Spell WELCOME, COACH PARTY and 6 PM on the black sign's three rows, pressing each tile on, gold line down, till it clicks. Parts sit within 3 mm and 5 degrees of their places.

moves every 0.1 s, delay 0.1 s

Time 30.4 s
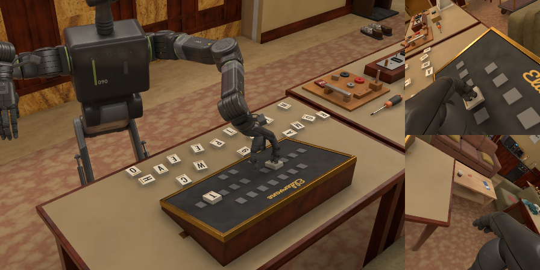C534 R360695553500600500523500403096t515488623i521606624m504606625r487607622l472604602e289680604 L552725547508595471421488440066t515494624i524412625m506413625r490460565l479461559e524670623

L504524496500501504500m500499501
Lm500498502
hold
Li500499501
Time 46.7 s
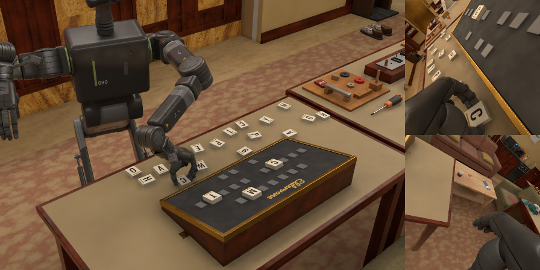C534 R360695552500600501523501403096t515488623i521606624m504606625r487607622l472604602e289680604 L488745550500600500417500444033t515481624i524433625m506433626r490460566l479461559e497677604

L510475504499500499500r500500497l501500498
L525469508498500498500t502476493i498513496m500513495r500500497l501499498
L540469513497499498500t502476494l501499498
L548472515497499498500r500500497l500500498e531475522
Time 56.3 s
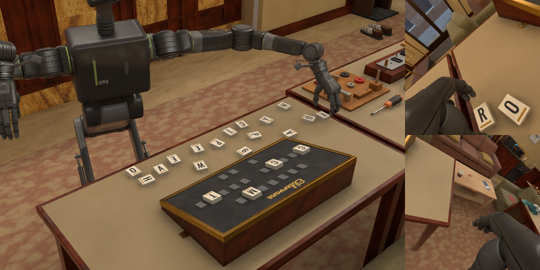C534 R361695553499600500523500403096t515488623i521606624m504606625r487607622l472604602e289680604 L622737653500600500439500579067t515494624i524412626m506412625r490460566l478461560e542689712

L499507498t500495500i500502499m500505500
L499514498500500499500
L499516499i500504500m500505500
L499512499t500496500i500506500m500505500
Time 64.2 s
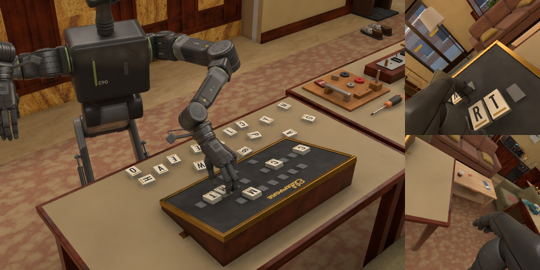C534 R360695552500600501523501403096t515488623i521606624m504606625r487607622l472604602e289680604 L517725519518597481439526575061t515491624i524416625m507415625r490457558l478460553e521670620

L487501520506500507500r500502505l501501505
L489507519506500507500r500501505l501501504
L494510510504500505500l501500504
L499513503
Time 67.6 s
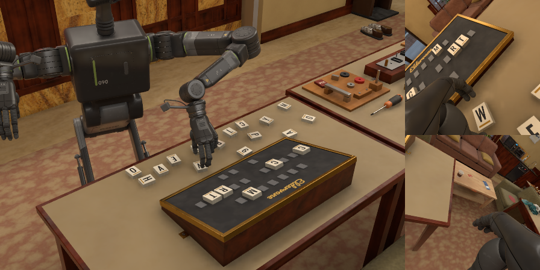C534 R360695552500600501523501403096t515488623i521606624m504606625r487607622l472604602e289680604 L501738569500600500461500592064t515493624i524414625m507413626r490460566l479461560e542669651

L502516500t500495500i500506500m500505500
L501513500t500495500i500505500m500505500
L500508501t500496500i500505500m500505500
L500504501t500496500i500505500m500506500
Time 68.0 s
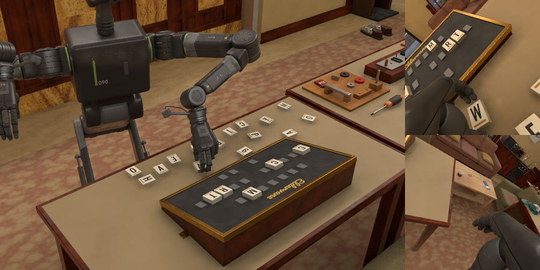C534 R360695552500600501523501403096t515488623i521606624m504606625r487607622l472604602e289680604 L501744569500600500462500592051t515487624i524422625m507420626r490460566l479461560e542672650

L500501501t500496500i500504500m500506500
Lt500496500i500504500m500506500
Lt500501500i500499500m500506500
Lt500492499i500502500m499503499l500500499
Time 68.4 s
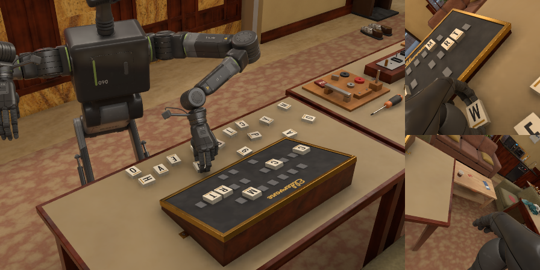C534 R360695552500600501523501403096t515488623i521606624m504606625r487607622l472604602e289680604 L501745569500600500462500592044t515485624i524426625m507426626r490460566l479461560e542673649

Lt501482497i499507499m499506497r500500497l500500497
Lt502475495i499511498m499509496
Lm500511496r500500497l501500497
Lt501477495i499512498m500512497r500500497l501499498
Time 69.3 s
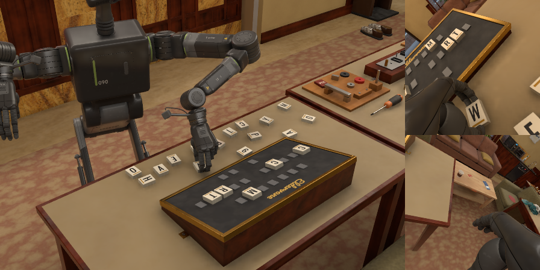C534 R360695552500600501523501403096t515488623i521606624m504606625r487607622l472604602e289680604 L501745569500600500462500592041t515482624i524427625m506427625r490460559l479460554e542673649

hold
Lt502476495r500499498l500499499
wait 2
L500491501r499499499l500499499e500493502
L502481500499500500500e500487505
L514470497498498498500e501486509
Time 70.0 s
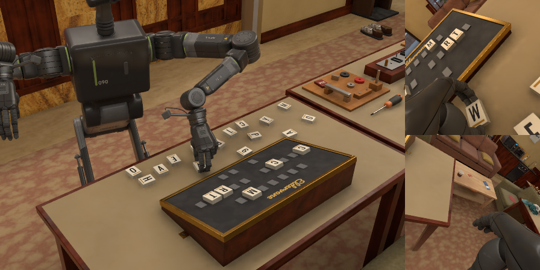C534 R360695552500600501523501403096t515488623i521606624m504606625r487607622l472604602e289680604 L501744569500600500462499592041t515482624i524427625m506427625r490458556l478459551e542672649

L527467494497496497500e504490515
L539468490496495497500e504493516
L545473488496495498500e505495516
L549479487496495498500e504497515
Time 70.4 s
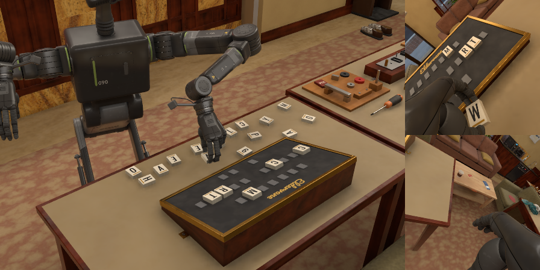C534 R360695552500600500523501403096t515488623i521606624m504606625r487607622l472604602e289680604 L510732566503600497458504590041t515482624i524427625m506427625r490458556l478458551e543667655

L548482487496495497500
L549482486496495497500
L549484486496495497500
L549486487496495497500
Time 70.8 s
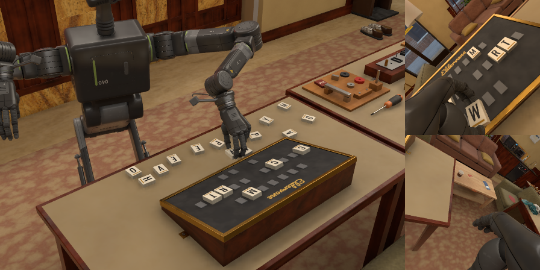C534 R360695552500600501523501403096t515488623i521606624m504606625r487607622l472604602e289680604 L530724560507599492452510587041t515482624i524427625m506427625r490458556l478458551e544667659

L549488487496495497500e499500498
L550489486495495497500e499499497
L550489485495495497500
L550492485495494497500
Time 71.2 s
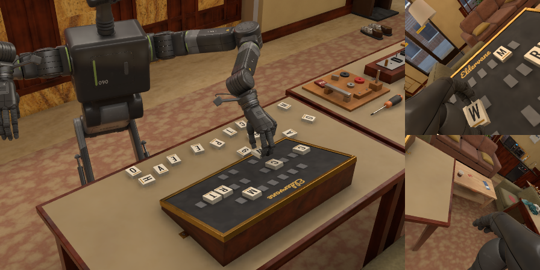C534 R360695552500600501523501403096t515488623i521606624m504606625r487607622l472604602e289680604 L551719554511599487446517583041t515482624i524427625m506427625r490458556l478458551e544667659

L550494485495494497500
L546499486495495498500
L541503487496496498500
L528507490
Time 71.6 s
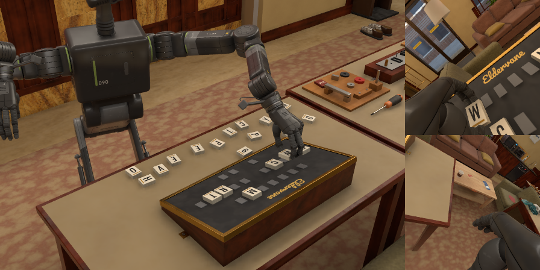C534 R361695552500600501523501403096t515488623i521606624m504606625r487607622l472604602e289680604 L571717548515597482441524577041t515482624i524427625m506427625r490458556l478458551e543669654

L515507494
L505504498
hold
hold
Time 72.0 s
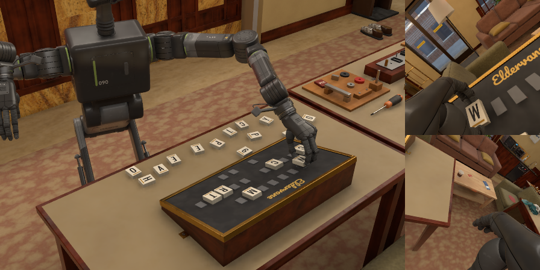C534 R361695552499600501523501403096t515488623i521606624m504606625r487607622l472604602e289680604 L580720545517597481440526575041t515482624i524427625m506427625r490458556l478458551e542672650

hold
hold
L500503500e499498498
L501507500499499500500
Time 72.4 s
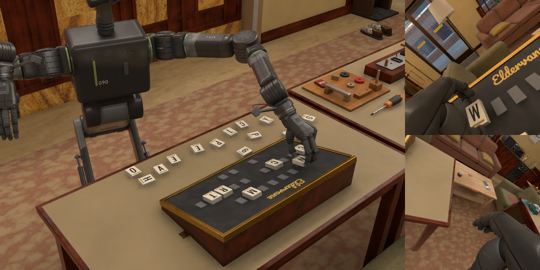C534 R361695552500600501523501403096t515488623i521606624m504606625r487607622l472604602e289680604 L580720545517597480440526575041t515482624i524427625m506427625r490458556l478458551e542672650

L501508500
L501507500
L501505499
L501504499
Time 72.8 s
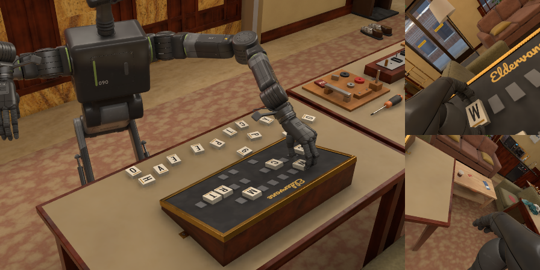C534 R361695552500600501523501403096t515488623i521606624m504606625r487607622l472604602e289680604 L580723544517596480439526574041t515482624i524427625m506427625r490458556l478458551e542673649

L500504500
hold
hold
L500501501t502488498i499506499m500506498
L500499501t501500500i500500501m500501500
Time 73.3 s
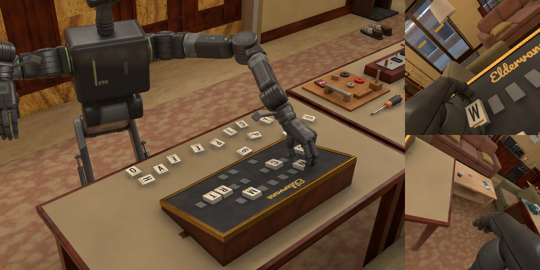C534 R360695553500600500523501403096t515488623i521606624m504606625r487607622l472604602e289680604 L580723544517596479439527574041t514482624i524427625m506427625r490458556l478458551e542673649

L500499501t500501500i500499500m500499500
Lt500501500i500499500m500498500
L499499501t500501500i500498500m500498500
L499497501t500502500i500497500m500497500
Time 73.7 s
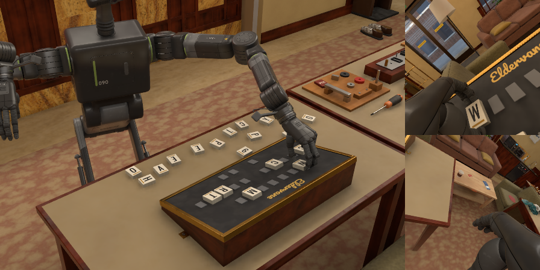C534 R361695552500600501523501403096t515488623i521606624m504606625r487607622l472604602e289680604 L580723544517596480439526575045t515485624i524425626m506425626r490458556l478458551e542673649

L498491503t500507500i500491500m500491500r500500503l500501503
L497484505501500501500t500509500i500489500m500489500r500501503
L492487511503500503500r500502507l501502506
L487495517506500505500r500500504
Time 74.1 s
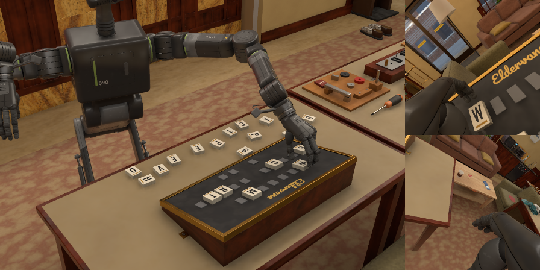C534 R361695552499600501523501403096t515488623i521606624m504606625r487607622l472604602e289680604 L579720545516597481439525575063t515492624i524415626m506415626r490458559l478459554e542672650

L485503520507501506500r500500504l500500503
L486506517507501506500l500500502
L492511510505500504500r500500502e500498503
L498513502r500500502
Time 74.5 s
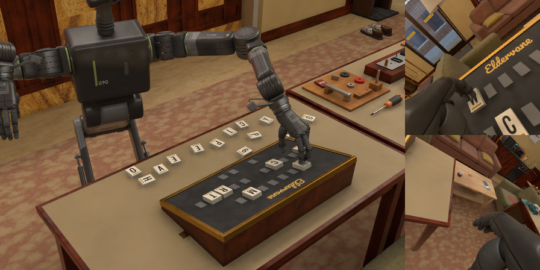C534 R361695552500600501523501403096t515488623i521606624m504606625r487607622l472604602e289680604 L574722553509599490438513577067t515495624i524413626m506413626r490459564l478460558e543671655

L502518498l501500501
L503525497t500499500m500499500r500501501
L503526498i500498499r500501501
L503525498i501497500m501497501
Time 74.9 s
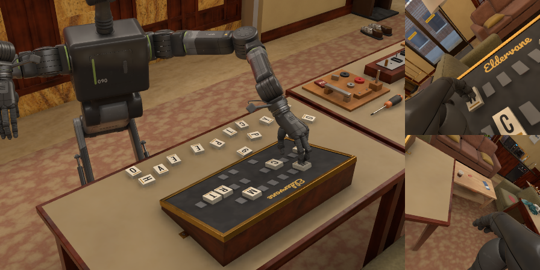C534 R360695553500600500523500403096t515488623i521606624m504606625r487607622l472604602e289680604 L574723552510599486437517576065t515494624i523415625m506414625r490459566l479461559e543671654

hold
Li501496501m501496502
Li501495501
L501516501i502494501m502494502
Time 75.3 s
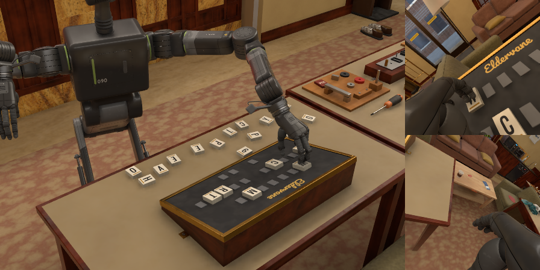C534 R360695553500600500523500403096t515488623i521606624m504606625r487607622l472604602e289679604 L574723552511598485437518576063t515494624i523416625m505416624r490460566l479461559e543672654

L499502504i502493501m502493502
L497492509506505503500i502493501m502493502
L496486516505514501500
L495484527504524500500i499500500
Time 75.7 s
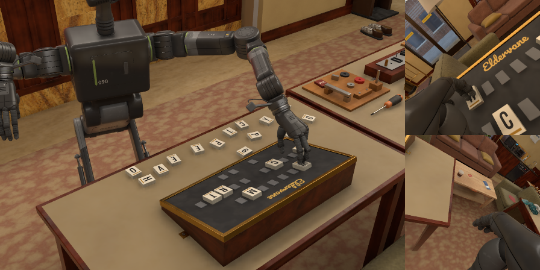C534 R361695552499600501523501403096t515488623i521606624m504606625r487607622l472604602e289680604 L573722553508599490441513580070t515494624i525409626m507409626r490460566l479461559e544671656

L495490538504533499500i499503499m499503499
L495496543504538498500i499504500
L497501543504539498500m499503499e506510534
L497503542504539499500i500501500e503509527
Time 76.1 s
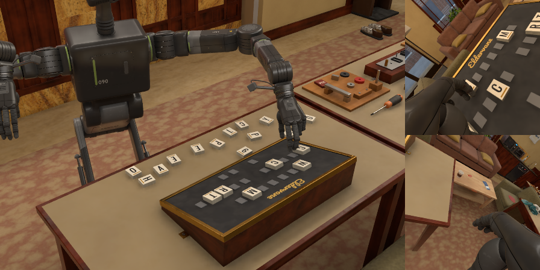C534 R360695553500600500523500403096t515488623i521606624m504606625r487607622l472604602e289680604 L571718569507599492483509598067t515494624i524412625m507411625r490460566l479461559e547673670

L497503542504540499500e502509520
L496503542503540499500e501508515
L496506544503540499500
L497506543503540499500
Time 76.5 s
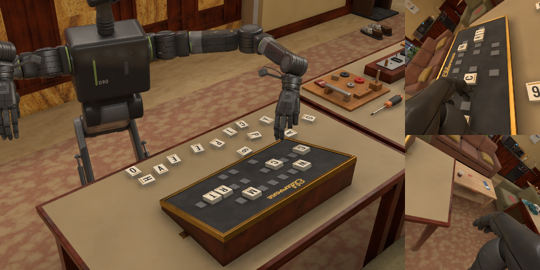C534 R361695553500600501523501403096t515488623i521606624m504606625r487607622l472604602e289680604 L569720586505600493538504592067t515494624i524413625m506412625r490460566l479461559e548677680

L497506542504540499500
L496507542504540499500
L496508543504540499500
L497509543504539500500e500499497
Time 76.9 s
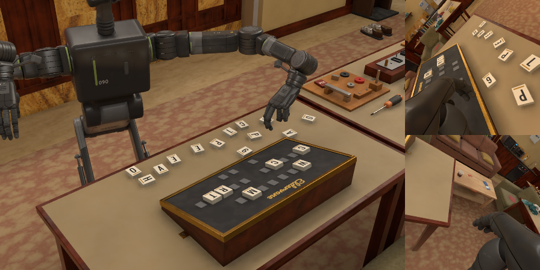C534 R361695553500600500523501403096t515488623i521606624m504606625r487607622l472604602e289680604 L568723603504600494581500558067t515494624i524413625m506412625r490460566l479461559e548679682

L497508542504539500500
L497509542503539500500
L497511542503540500500
L497511540503538500500
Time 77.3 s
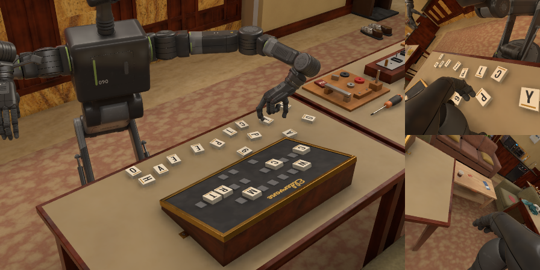C534 R361695553499600500523501403096t515488623i521606624m504606625r487607622l472604602e289680604 L567726620502600496600499507067t515494624i524413625m506412625r490460566l479461559e548679682

L497511537503535500500
L497512533503532500500e500494510
L498514532503532500500e499489511
L498514530502531500500e499489512
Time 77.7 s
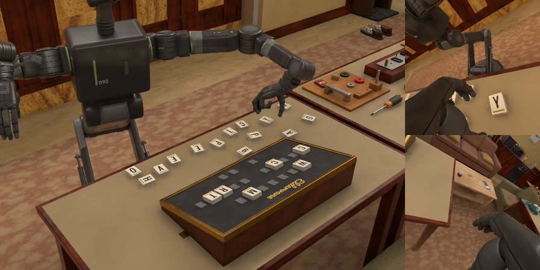C534 R361695553499600500523501403096t515488623i521606624m504606625r487607622l472604602e289680604 L565731635500600498591499459067t515494624i524413625m506412625r490460566l479461559e548680686

L498515522502521500500e500496511
L498514514501510500500e500500507
L499508506
L500501501
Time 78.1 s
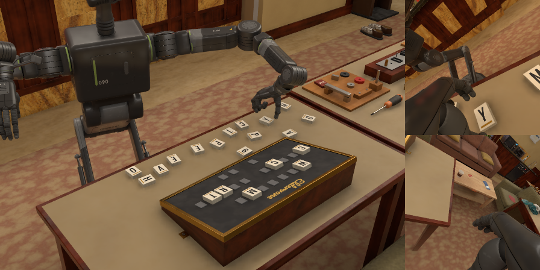C534 R361695553500600500523501403096t515488623i521606624m504606625r487607622l472604602e289680604 L565737643500600500578500437067t515494624i524413625m506412625r490460566l479461559e548678690

hold
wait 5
L499499499
hold
hold
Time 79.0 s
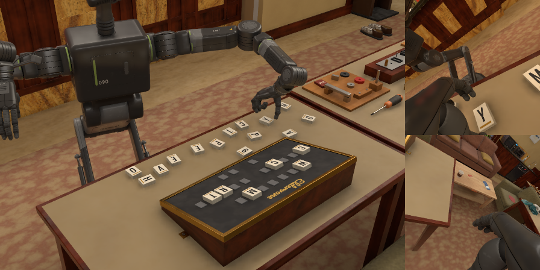C534 R361695553499600500523501403096t515488623i521606624m504606625r487607622l472604602e289680604 L565737643500600500578500437067t515494624i524413625m506412625r490460566l479461559e548678690

hold
L500508500t500495500i500505500m500505500
L500515501
L500517501t500495500i500505500m500505500
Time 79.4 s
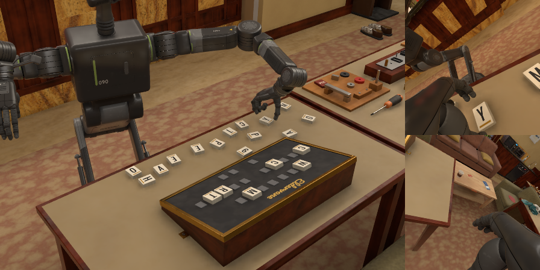C534 R361695553500600500523501403096t515488623i521606624m504606625r487607622l472604602e289680604 L565740643500600500578500437061t515491624i524415625m506415625r490460566l479461559e548678690

L500512500t500495500i500505500m500505500
L499507500i500505500m500505500
L499503500t500496500i500505500m500505500
Lt500496500i500505500m500505500
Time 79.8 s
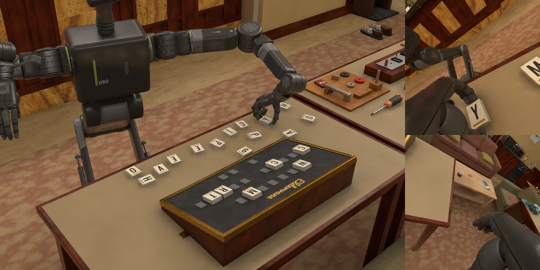C534 R361695553499600500523501403096t515488623i521606624m504606625r487607622l472604602e289680604 L565744643500600500578500437050t515486624i524422625m506421625r490460566l479461559e548679689

L500501500t500496500i500505500m500505500
Lt500496500i500505500m500505500
Lt501500500i500501500m500500501
Lt501491499i499503499m500503499r500500499l500500499
Lt501482497i499507499m500507498r500500497l500500497
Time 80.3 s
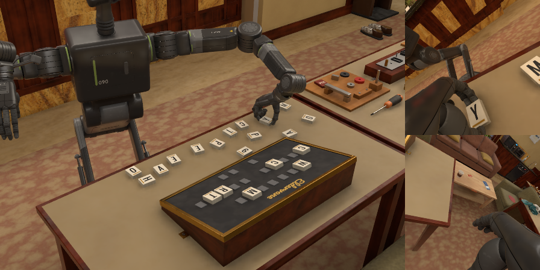C534 R360695553500600500523501403096t515488623i521606624m504606625r487607622l472604602e289680604 L565745643500600500578500437044t515484624i524426626m506425626r490460566l479461559e548679689

Lt502476495i499511498m500510497
Lr500500497l501499497
Lt502477495i499513498m499512497r500500497
L499493500500499500500l501499498
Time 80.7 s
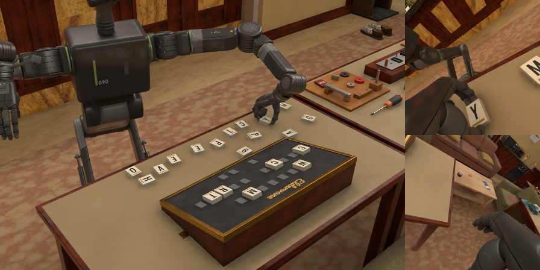C534 R361695553499600500523501403096t515488623i521606624m504606625r487607622l472604602e289680604 L565745643500600500578500437041t515482624i524426625m507426625r490460563l479460556e548679689

L499483499500498500500r500500497l500500498
L493474487500490499500
L483471467499477498500r500499497l500500498
L475474450498467498500
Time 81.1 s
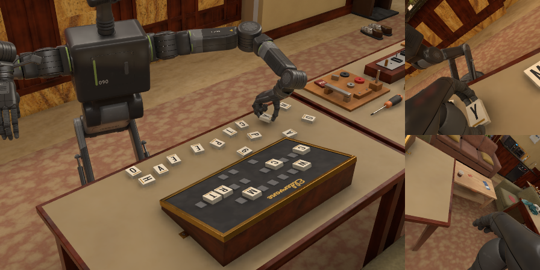C534 R361695553499600500523501403096t515488623i521606624m504606625r487607622l472604602e289680604 L564739641500600500581500442041t515482624i524427626m506426625r490460559l479460554e548678689

L471480442497463499500e501491485
L470484440496462499500r500499498l500499499e501491486
L470486439495461499500e498492489
L470488440495462500500e499494490
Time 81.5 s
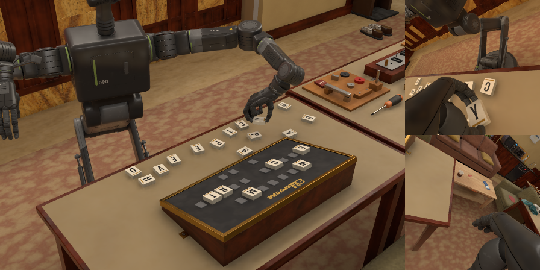C534 R361695552499600500523501403096t515488623i521606624m504606625r487607622l472604602e289680604 L553731619504600497599496487041t515482624i524427626m506427625r490459557l478459552e548675683

L470489441495463500500t501476494r500498499l500499499e499494490
L470490440494462500500e499493487
L470491439493462501500e498490485
L470492440493462501500e497488482
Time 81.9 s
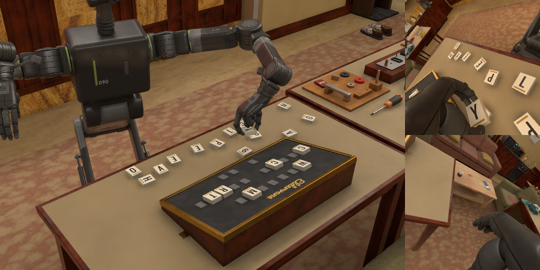C534 R361695553499600500523501403096t515488623i521606624m504606625r487607622l472604602e289680604 L541726594507600494592496540040t515482624i524427626m506426625r490457556l478458551e548672678

L470493440493462501500e495485476
L471493442493464501500e493484471
L472494445493466501500e490481467
L474494448493469501500e485476462
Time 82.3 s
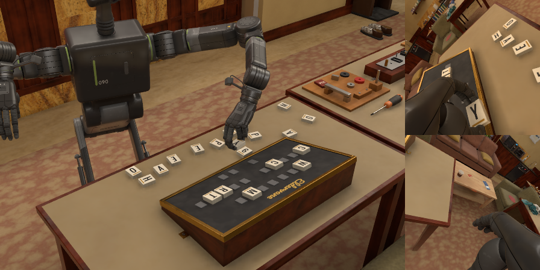C534 R360695553499600501523501403096t515488623i521606624m504606625r487607622l472604602e289680604 L530724570509599491559502581040t514482624i524427626m506426626r490457556l478458551e546666668

L476495452493471501500e479470459
L478496455494473501500e477476458
L478497455494473502500e478490457
L477497451493470502500e478505452
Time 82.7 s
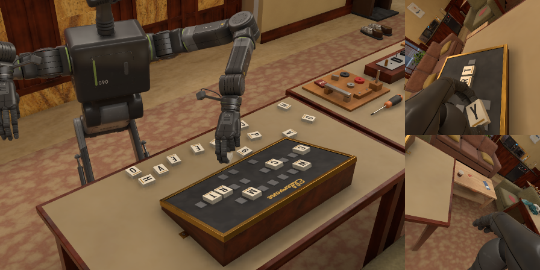C534 R360695552499600501523501403096t515488623i521606624m504606625r487607622l472604602e289680604 L520722550512599488522509597040t514482624i524427626m506426626r490457556l478458551e538656652

L476498448493468502500e471508446
L474499444492466502500
L473501441491464503500
L474503442491465503500
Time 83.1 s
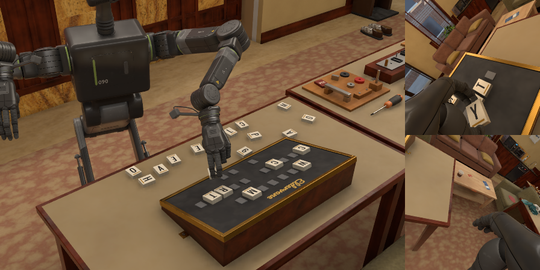C534 R361695552499600501523501403096t515488623i521606624m504606625r487607622l472604602e289680604 L511721528514598485478517596040t514482624i524427626m506426626r490457556l478458551e526658631

L478505449492469502500e441529447
L485508464495480501500e454528463
L493510480497491500500e473521480
L500504493498497500500
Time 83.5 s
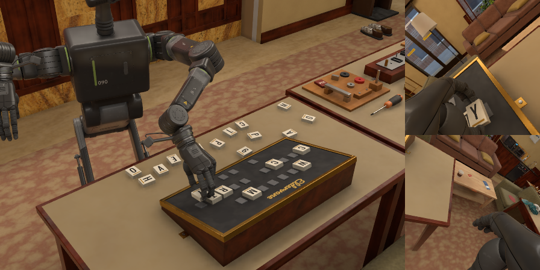C534 R360695552500600501523501403096t515488623i521606624m504606625r487607622l472604602e289680604 L501724507516597483441524577040t514482624i524427626m506426626r490457556l478458551e504667609

hold
hold
hold
hold
